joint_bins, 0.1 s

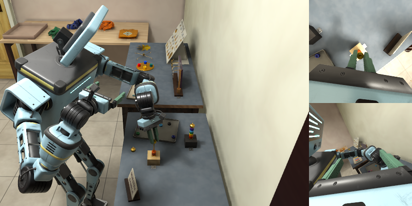R joints 77 45 -12 115 -55 67 -14, 411 -158 462, 5 100 -7, 99 -5 -14, 110. L joints 96 9 -69 86 -121 92 40, 556 -32 145, 30 -17 -94, -49 -87 1, 20. Torso joints 451. Base. Camera 900 -931 1014, -30 77 -56, 93 37 1

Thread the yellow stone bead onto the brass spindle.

128 128 128 128 128 128 128 255 124 129 126 128 125 124 128 0 128 128 128 128
